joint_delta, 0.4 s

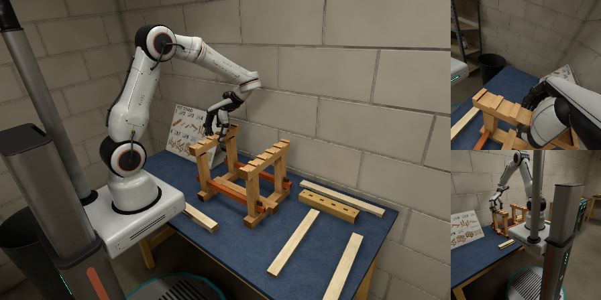R joints 9 25 100 -117 -96 102, 505 50 273, -29 0 -96, 0 100 0, 34, tips 20 40 176, 33 95 177, 8 95 177, -14 61 79, -31 60 72. Torso joints 588. Base. Camera -236 -784 804, 61 64 -47, 68 -72 -10

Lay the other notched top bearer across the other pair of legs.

R500508504496513488485t503533489i498484495m500483494r500500500l501499500 B500500500
